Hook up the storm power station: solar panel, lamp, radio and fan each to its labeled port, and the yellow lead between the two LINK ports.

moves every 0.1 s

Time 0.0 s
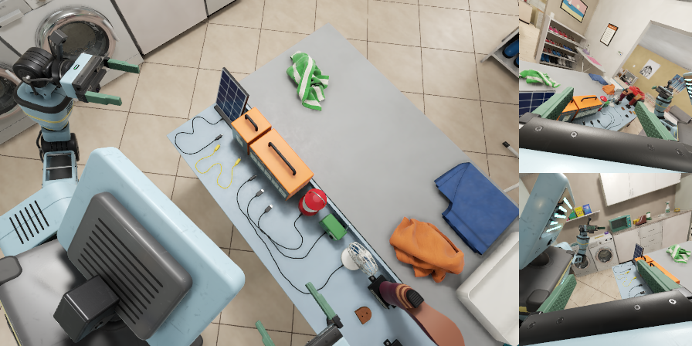C574 R516646230444513582583505556110e532707152 L425649352599508486489469406110e345713334

hold
B502502506
B506507521
B511513539
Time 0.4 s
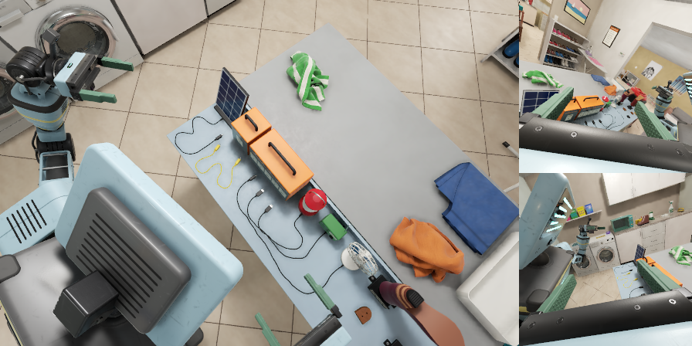C574 R515646234442513581582505558110e534707157 L422649353599508488491469405110e342713335

B514517550
B514516548
B510512536
B504506517
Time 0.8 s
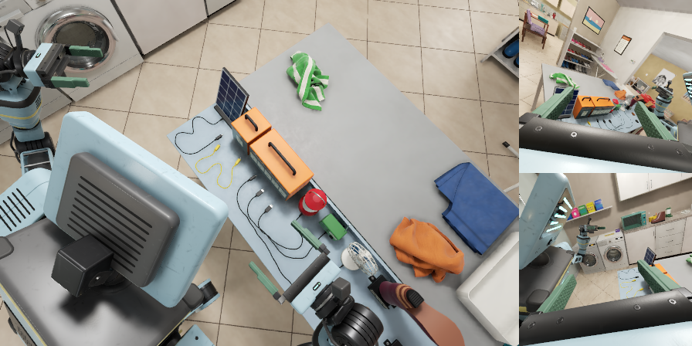C574 R510646260431513571572505569110e540707184 L401650365600508503505469405110e326713334

hold
hold
hold
hold
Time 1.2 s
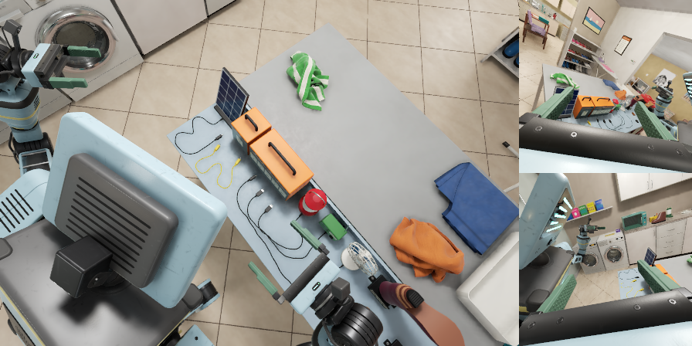C574 R510646259432513572573505569110e540707184 L401649364600508502505469405110e325713334

hold
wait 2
L501500500
L502498499501501499500
L505495497502503497500
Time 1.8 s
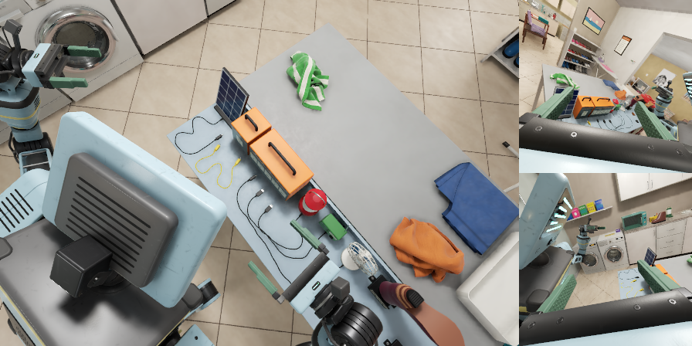C574 R510646259432513572573505569110e540707184 L401649364600507502504469405110e325713334

L508493495502504495500e502501501
L510491494503504493500e502501501
L512488492504505491500e503501502
L514485491504506489500e505501503
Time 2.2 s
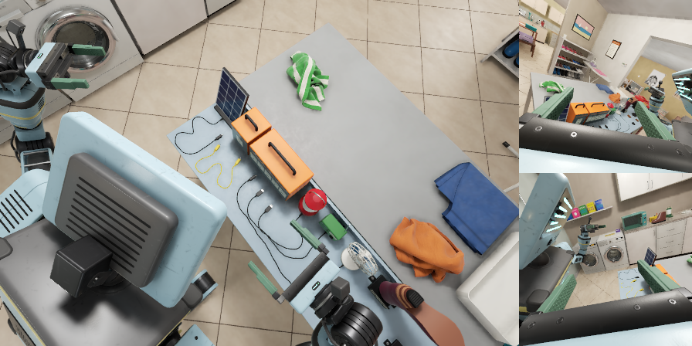C574 R510646259432513572573505569110e540707184 L406645361600498495495474404110e326714335

L515482491504507487500e506501503
L515481490504507486500e507502504
L514480491504506484500e507502504
L514478492503505483500e507502504
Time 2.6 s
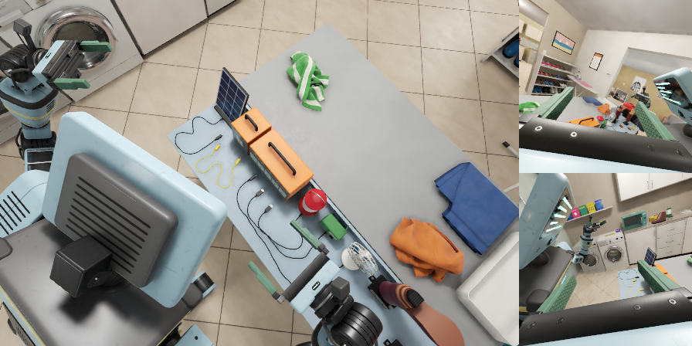C574 R510646259432513572573505569110e540707184 L412637357596478485481482404110e329714336

L514477494501504482500e508502505
L514478497499503481500e509503505
L514479501497501481500e510503505
L514480506495499482500e510502505
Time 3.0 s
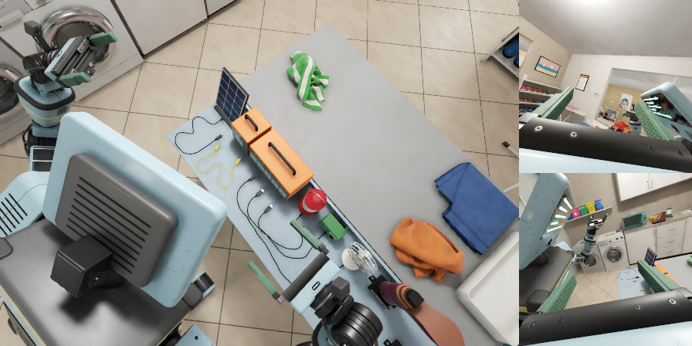C574 R510646259432513572573505569110e540707185 L418627356586452482473488405110e332715339

L515484510493497483500e510502505
L516489515491494485500e511502505
L519495520489492488500e511502505
L522501523487491491500e511500505
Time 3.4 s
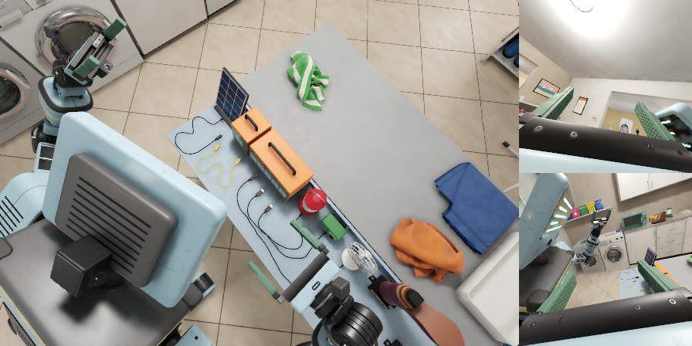C574 R510646259432513572573505569110e540707184 L426622362574433495477481404110e337715341

L527509526485489495500e511500506
L531519528484488501500
L535529528484487506500
L537537526484486510500e511499505
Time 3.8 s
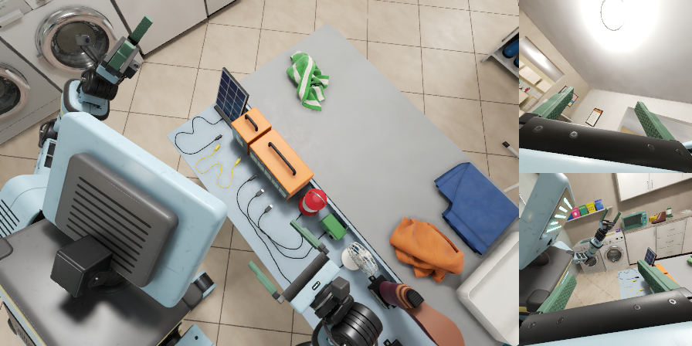C574 R510646259432513572573505569110e540707184 L439630374572435524494460409110e342715344

L539547522485487515500e512500505
L540556517486488520500e510499505
L538563511488489523500e509497506
L535568505490491526500e509496506
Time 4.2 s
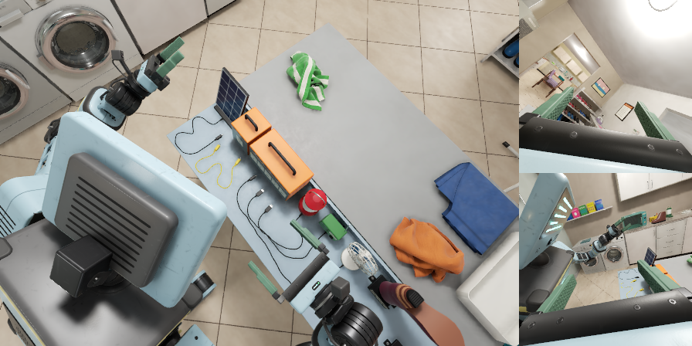C574 R510646259432513572573505569110e540707184 L454650381579459546519445418110e347715346

L530571499491494529500e508496505
L524572493493496531500e508495505
L519572488494498532500e508496505
L512569486496500531500e508496504
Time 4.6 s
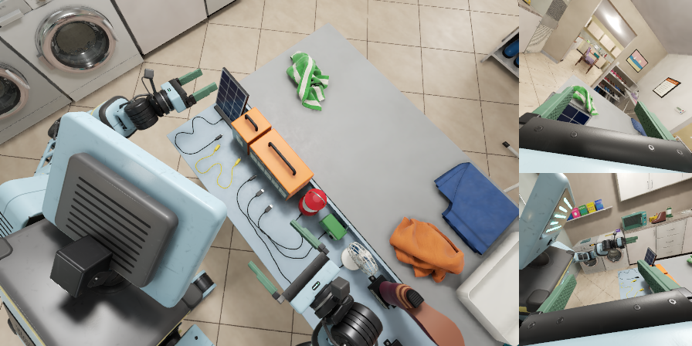C574 R510646259432513572573505569110e540707184 L467685378583507556552454428110e351714348

L506564483497501530500e507496504
L501560481498502529500e507496504
L497553481498504526500e506497504
L494547482498505524500e505498503
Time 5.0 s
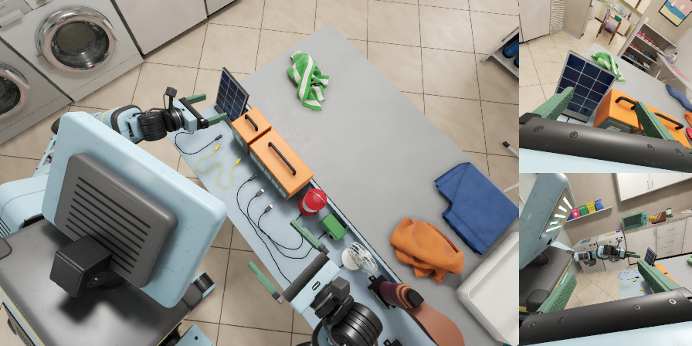C574 R510646259432513572573505569110e540707184 L467711370574542553565478427110e354712349

L492540484499505521500
L491532486499504518500
L491526488499504515500
L493520490500503512500
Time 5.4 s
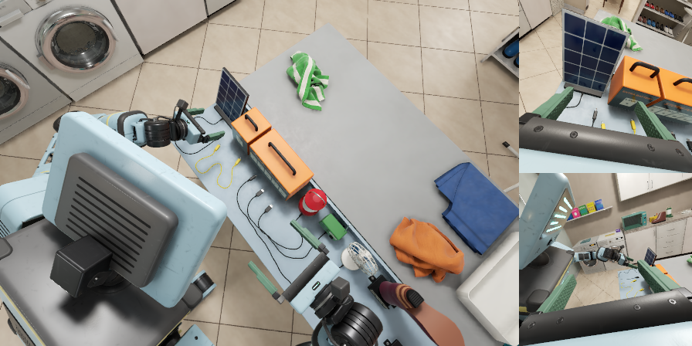C574 R510646259432513572573505569110e540707184 L463726364562562547564495423110e355712350

L495513494500502509500
L497507497
hold
hold
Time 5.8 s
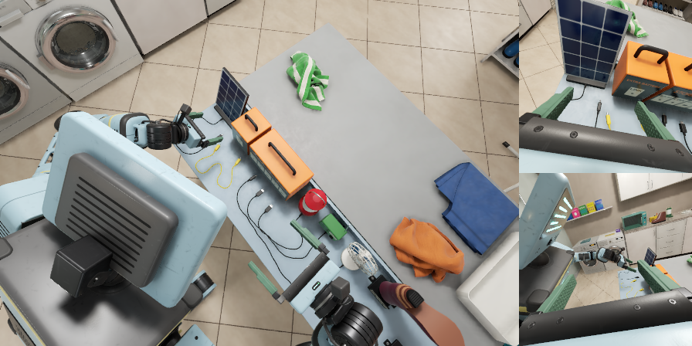C574 R510646259432513572573505569110e540707184 L462730362558567546562500422110e356712350

L500500500500500500500
hold
R500501501500500500460 L500500500500500500460
R502505508499500498460 L501501500500500500460
R504511517498501497460 L502503501500500500460
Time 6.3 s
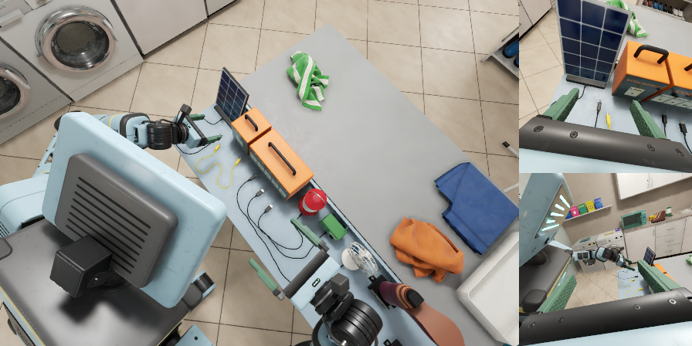C574 R511647260432514572573504568110e540707185 L462730362558567546562500422092e356712350

R506517526497501495500 L502506502500500500460
R507522533496501494500 L503507502500500501467
R508525538495502493500 L503508502
R510528541495502492460 L503509503
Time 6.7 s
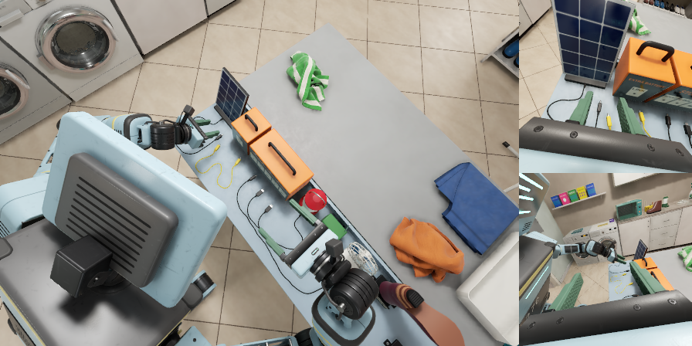C574 R514656274434524572574502567085e540707192 L463733363557568546562501422044e357713350

R510529543495502492460 L503509503
R510529543494502492500 L504509502
R510528543494502492500 L503509502500501500500
R511528543495503491500 L502510502
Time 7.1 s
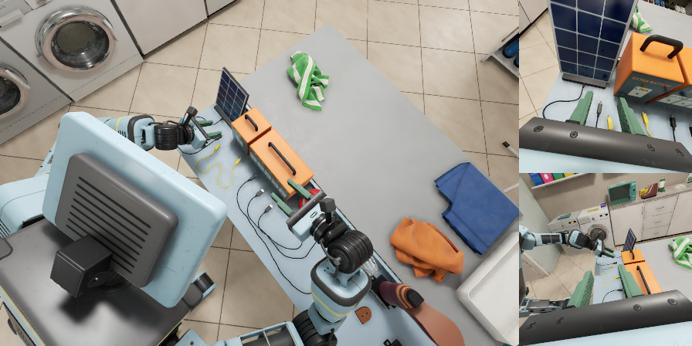C574 R518670295440539570576499565045e540705203 L465737365558568546562501421044e358714349

R510529543495503491500 L502510502
R511529543494502492500 L502510501
R511529543494502492500 L501510501
R510529543495502491500 L501509501
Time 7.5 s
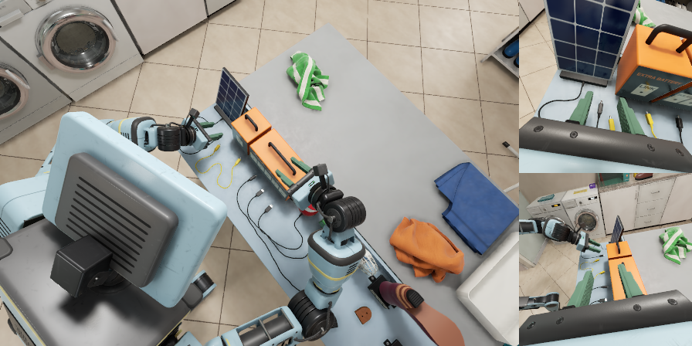C574 R523683314448552567577495564045e538702215 L465742365558568546562501421044e358716348

R508533539495503491500 L501509501
R505537533495503492500 L501510501
R502537524496502494500 L501509500
R499534516498501496500 L501507500
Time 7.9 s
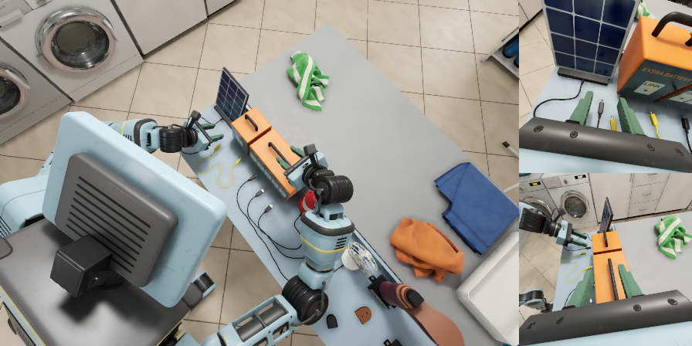C574 R525699327455562565578491562045e535701224 L466746365558568546562501421044e358717347

R497528509499501497500 L500505500
R498520505499501498500 L500504500
R498512503 L500503500
R499507502
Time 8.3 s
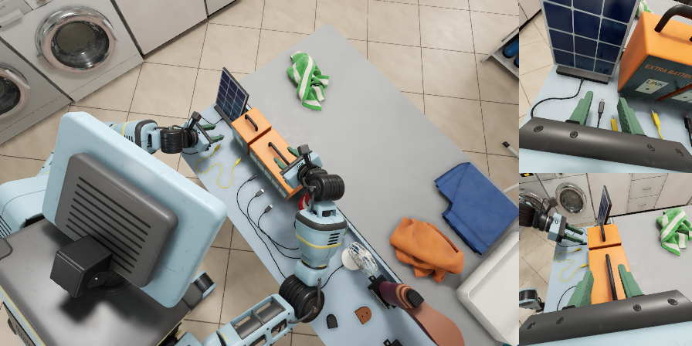C574 R524707329458564564578490562045e533704225 L466747365558568546562501421044e358718347

R500503500499500499500
R500501500
R500500500500500500500
hold
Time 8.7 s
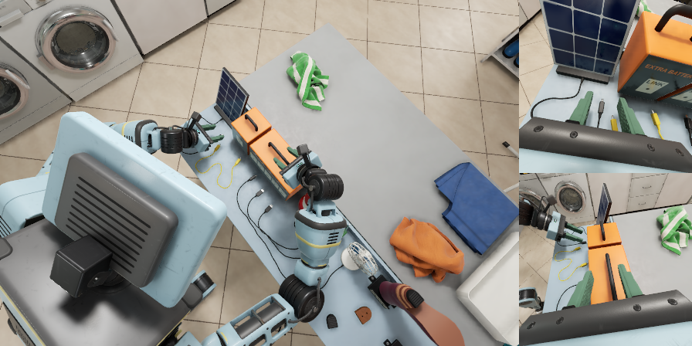C574 R524707329458564564578490562045e533704225 L466747365558568546562501421044e358718347

R500500500
hold
L500501500500500500475
L500503500
L500505500
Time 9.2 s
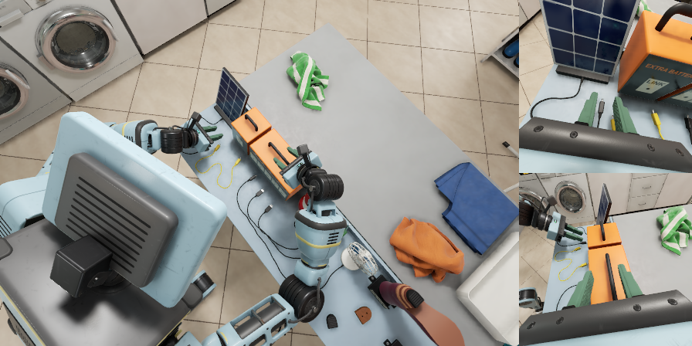C574 R524707329458564564578490562045e533705225 L466748365558568546562501421029e358718347

L499505500
L499505500
L499505500
L499506499
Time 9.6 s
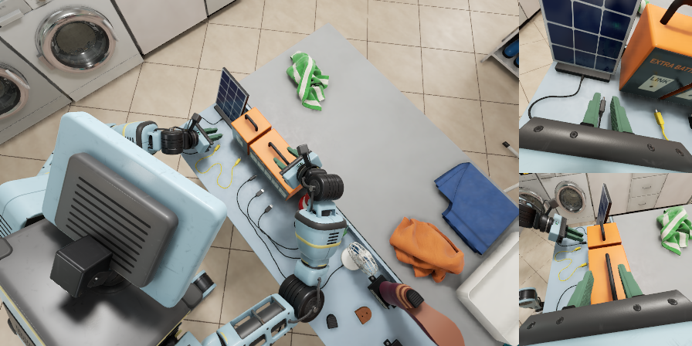C574 R524707329458564564578490562045e533705225 L465750365558568546562501421019e357719346

L499506499
L500505500
L500505500
L499506500
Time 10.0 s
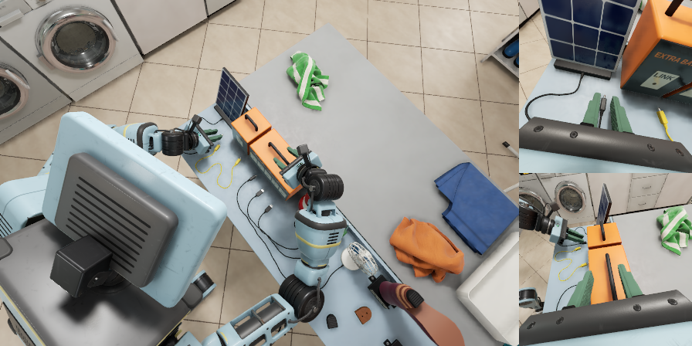C574 R524707329458564564578490562045e533705225 L465753365558568546562501421019e357720346

L499506500500500501500
L499505500
L500505500
L500506500
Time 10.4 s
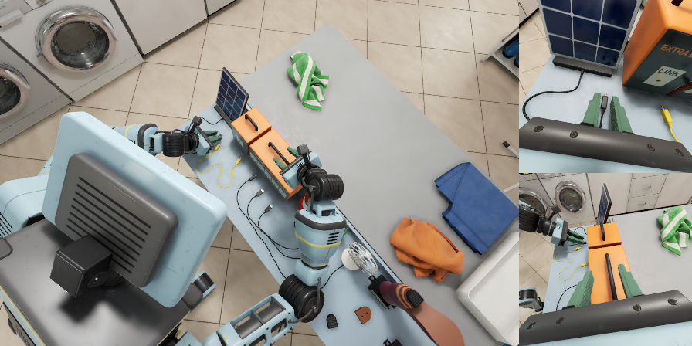C574 R524707329458564564578490562045e533705225 L465755365557568546561501421019e356720345

L500505500
L500505500
L500505500
L500505500
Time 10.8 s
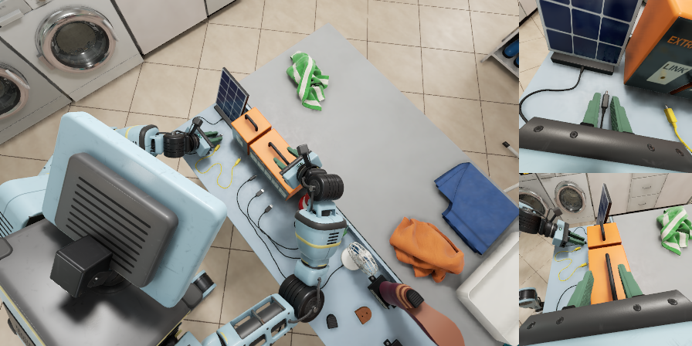C574 R524707329458564564578490562045e533705225 L465757365557568546561501421019e356721345

L500505500
L500506500
L500506500
L500500500
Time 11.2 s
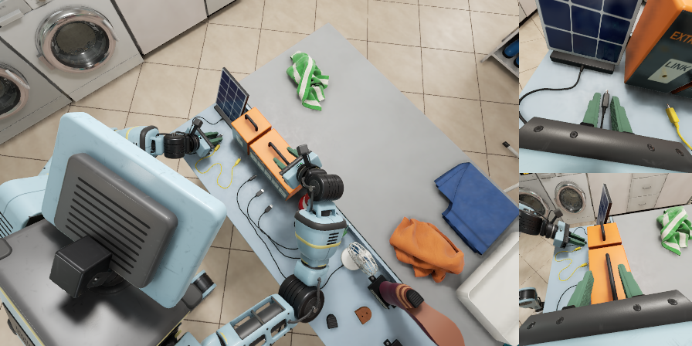C574 R523707329458564564578489562045e533704225 L465758365558567546561501421019e356722344

hold
hold
hold
hold
hold
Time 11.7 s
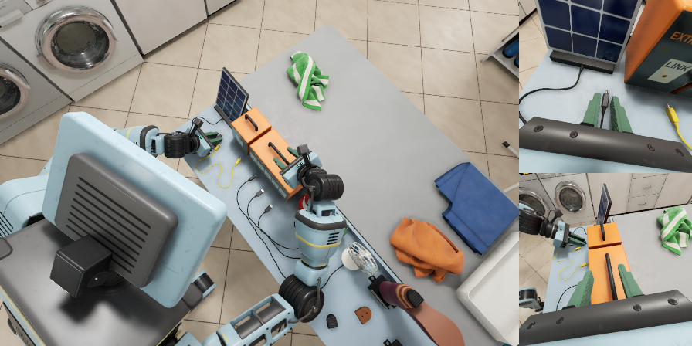C574 R524707329458564564578490562045e533705225 L465758365557568546561501421019e357721344

L500500500500500500481
hold
hold
hold
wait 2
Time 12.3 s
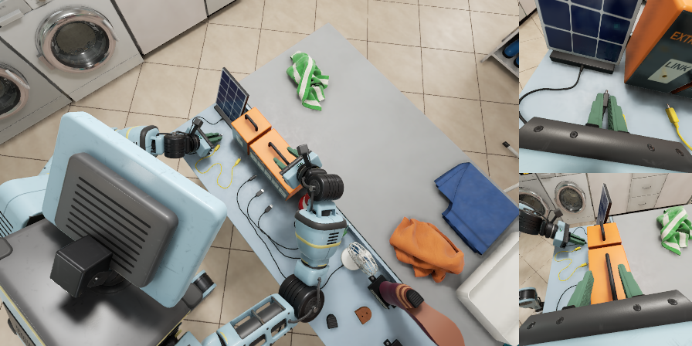C574 R524707329458564564578490562045e533705225 L465758365557568546561501421010e357721344

R500505504500500500494 L500494499
R500512508 L500486499
R499519511 L501476498
R499523512 L504469494
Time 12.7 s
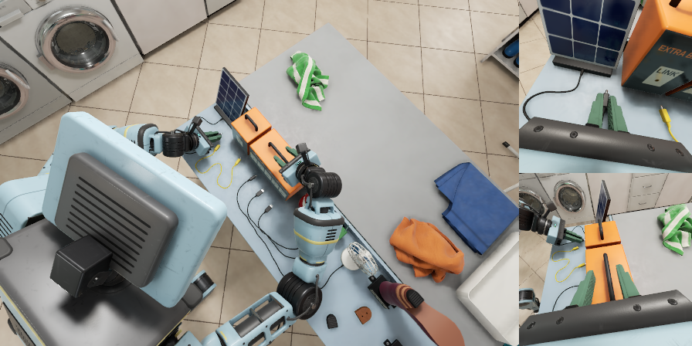C574 R523712332458564564578490562039e532706227 L465752365557568546562501421010e357720346

R498521508 L513472482
R498515504 L522479471
R500509501 L528492464
R500506501500500500462 L531501461499500500500
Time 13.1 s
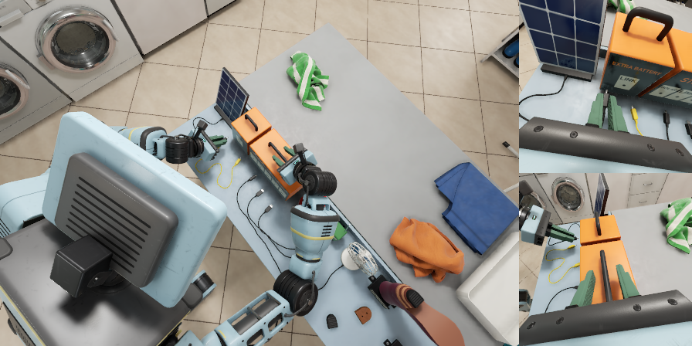C574 R523719334458564564578490562039e530708228 L473744353557568546561501421010e368722346

L532506461
L531506461
L527506467
L521504476
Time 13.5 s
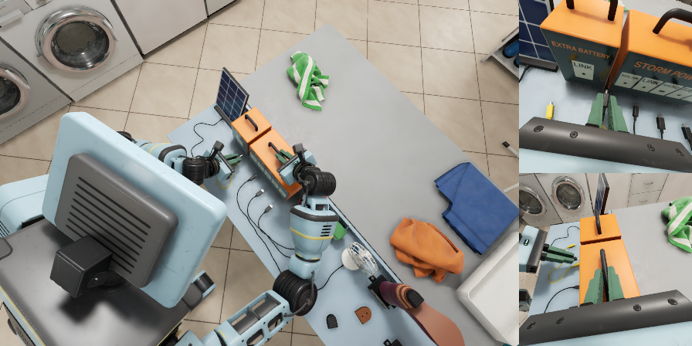C574 R523720334458564564578490562010e530709228 L486746337557568545562501421010e385728340

L517503486
R501500500 L513502494
R501502500 L509501499
R501505500 L506500502
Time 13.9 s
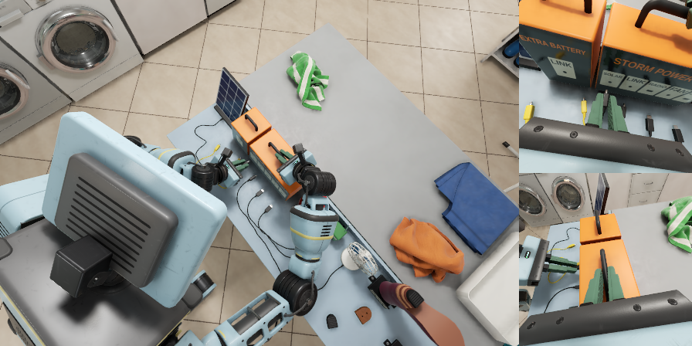C574 R523720334458564564578490562010e530709228 L492747334557568546562501421010e392729337

R501508500
R501511500 L502500501
hold
hold
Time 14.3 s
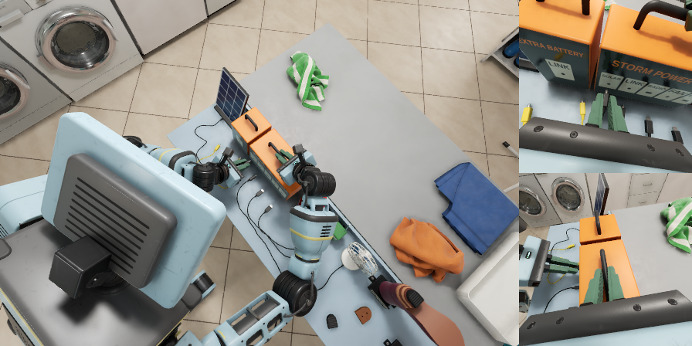C574 R523720334458564565578489562010e530709228 L493747334558568545561501421010e392729337

L501501501500499500500
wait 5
L501501501
hold
hold
hold
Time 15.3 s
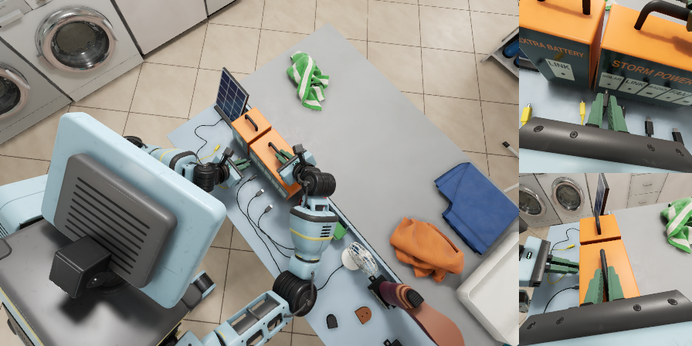C574 R523720334458564565578489562010e530709228 L493747334557568546562501422010e393729337

L503500501
L504499502
L505499503
L505500503
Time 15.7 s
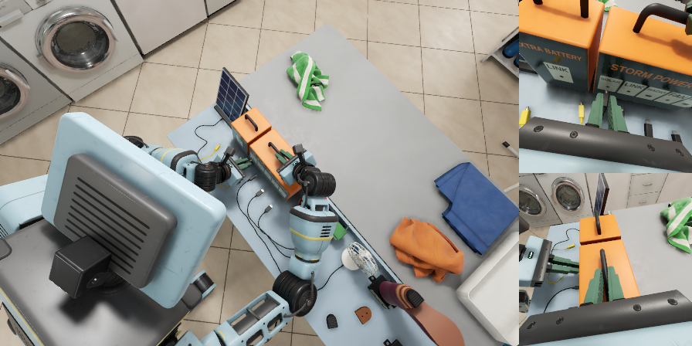C574 R523720334458564565578489562010e530709228 L495746335557568546562501422010e394729337

L505501504
L505501504
L505500504
L505500504
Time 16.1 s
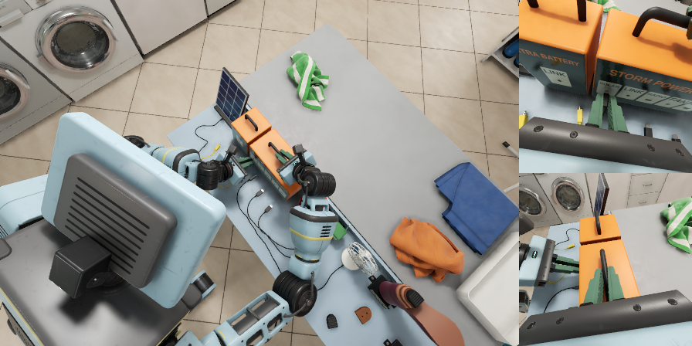C574 R523720334458564565578489562010e530709228 L496746336557568546562501422010e395728337

L506501505
L506501505
L506501505
L507501506
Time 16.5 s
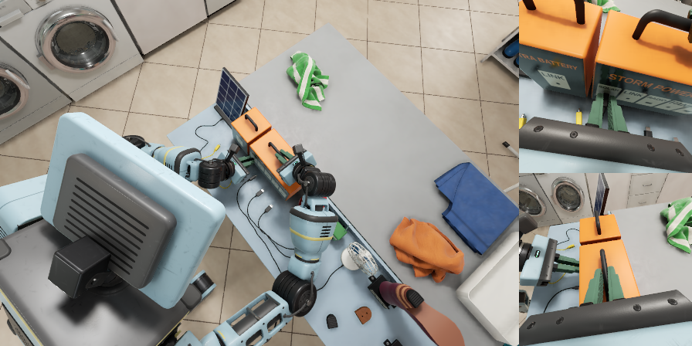C574 R523720334458564565578489561010e529709228 L497746337557568546562501422010e396727337

L509501508
L510501509501500499500
L510501509
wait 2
L504501504
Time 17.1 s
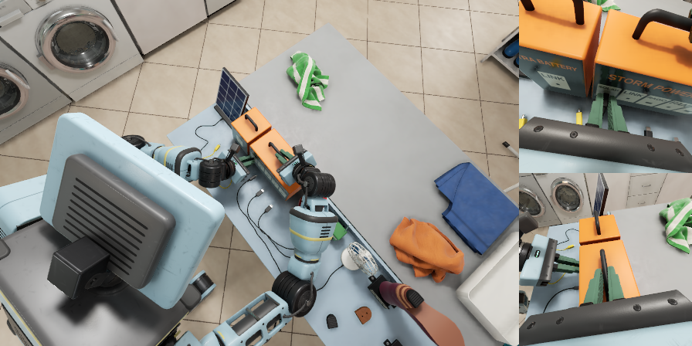C574 R523720334458563565578489561010e529709228 L497746337556569545562501421010e396727337

L500501500
L499501499
hold
hold
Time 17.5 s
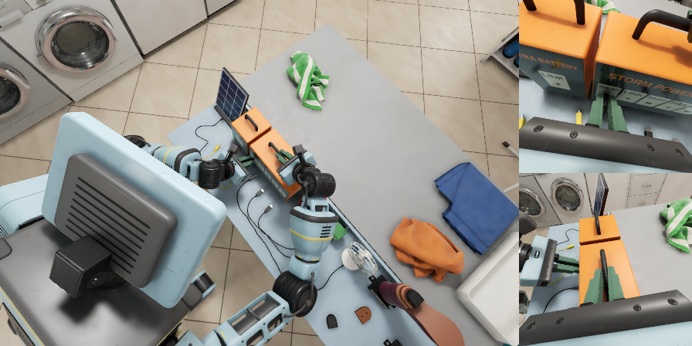C574 R523720334458563565578489561010e530709227 L497746337557567546562501422010e396728337

L500501500
L501501500
hold
L501501501500500500520
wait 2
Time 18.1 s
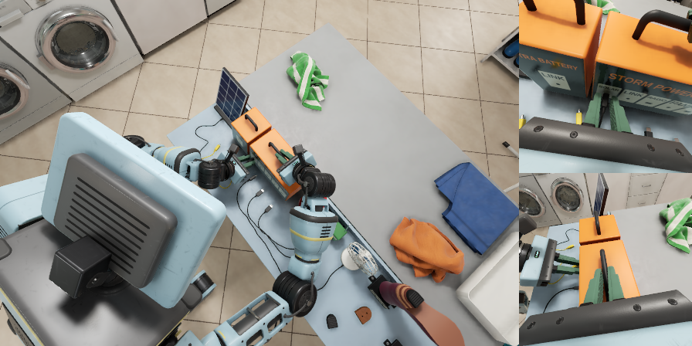C574 R523720334458563565578489561010e530709227 L497746337558567546562501422017e396728337

hold
L500499500
L498492496
L497484491
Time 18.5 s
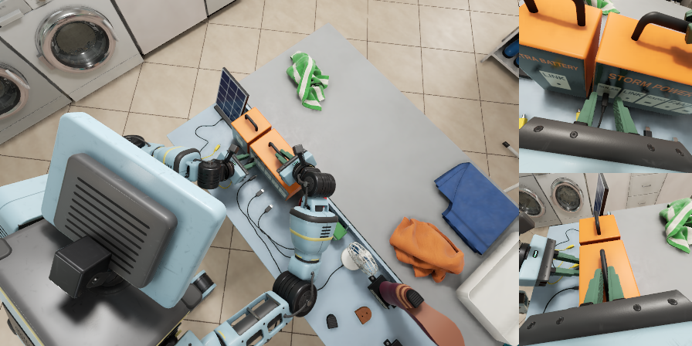C574 R523720334458563565578489561010e530709227 L497745336558567546562501422030e396727337

L500483481
L505485470500499500500e520503488
L513493461500498500500e529507479
L519500456501498500500
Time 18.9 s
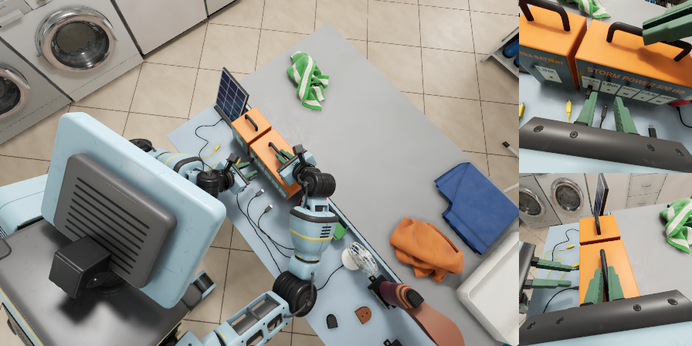C574 R523720334458563565578489561010e530709227 L499738324557567547563501422030e404728333

L522504454501498499500
L522504454
L521508455501498500500
L520512458501498500500
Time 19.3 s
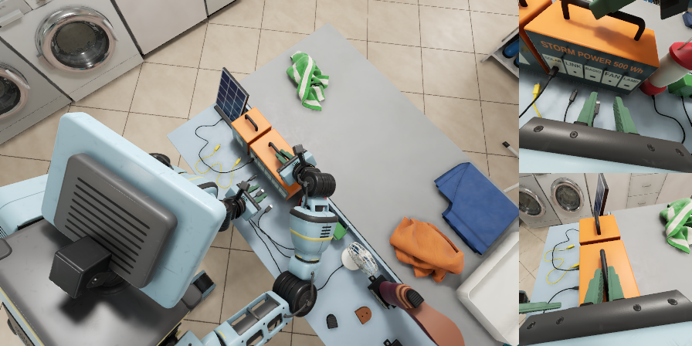C574 R523720334458563565578489561010e530709227 L507740307557566549565501424030e418730320

L515518470
L510522484
L505520495
L502515499
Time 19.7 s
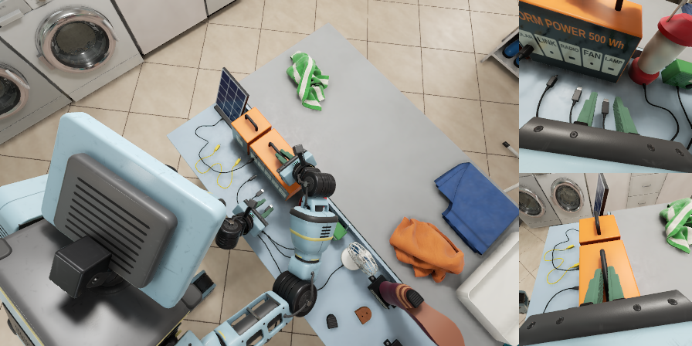C574 R523720334458563565578489561010e530709227 L513748295556565551566502425030e422731312

L501509501
L501505501
L501503501
L501502501
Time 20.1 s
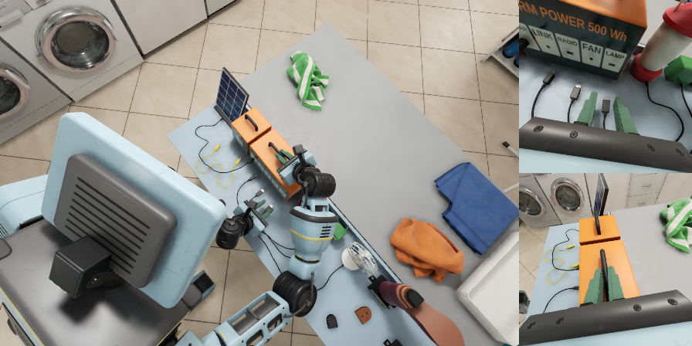C574 R523720334458563565578489561010e530709227 L513751295557565551566501425030e421732312

hold
hold
L502505499500497500493
L503509497500495500500
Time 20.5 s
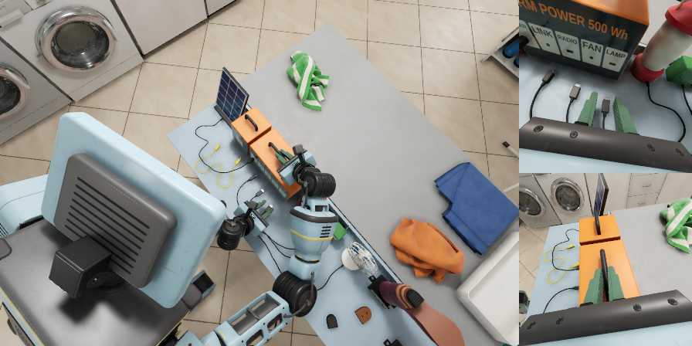C574 R523720334458563565578489561010e530709227 L513752295555565552568501427023e422732311

L502512497500496500500
L502513498500497500500
L501512499
L501510500
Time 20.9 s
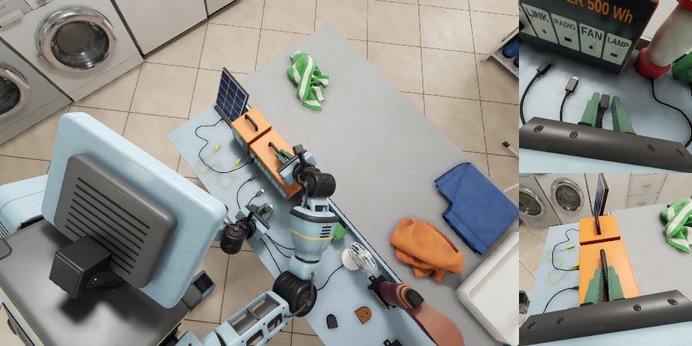C574 R523720334458563565578489561010e530709227 L514757294553565554570501429023e422734308

L501507501
L501504500
hold
L501503500500500500500
L501503500500500500477
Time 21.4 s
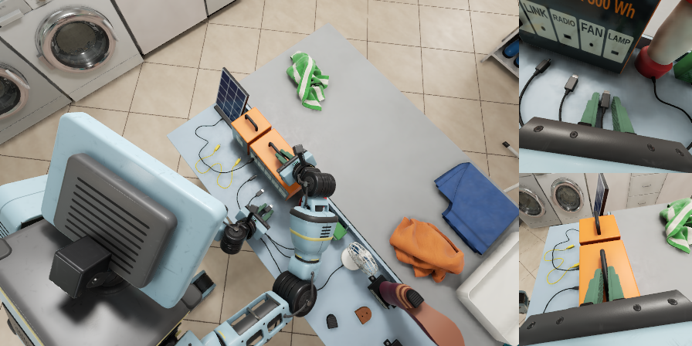C574 R523720334458563565578489561010e530709227 L514758294554564555571502429023e422734308

hold
L501503500
hold
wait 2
L501497500
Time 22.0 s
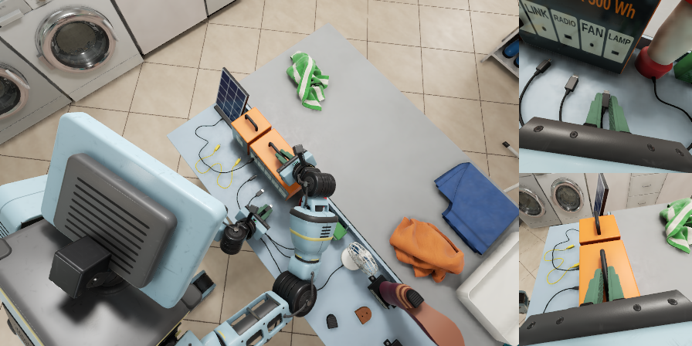C574 R523720334458563565578489561010e530709227 L514758294554564555571502429013e422734308

L501490501
L503480504500502500500
L505475508500504500500
L508479512500507500500
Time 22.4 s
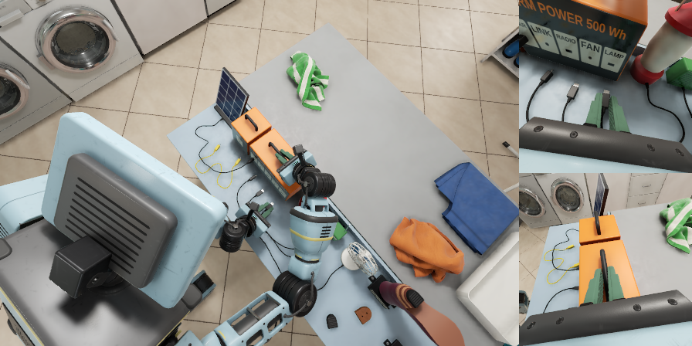C574 R523720334458563565578489561010e530709227 L514751295555564554569502428013e423732310

L510486514500508500500
L509493513500506500500
L509497510
L507500507
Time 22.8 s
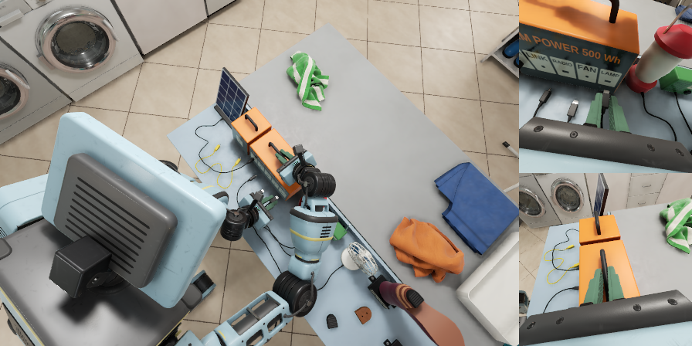C574 R523720334458563565578489561010e530709227 L518746300559564548562501422013e423729315

L505500504
L503500503
L502501502
hold
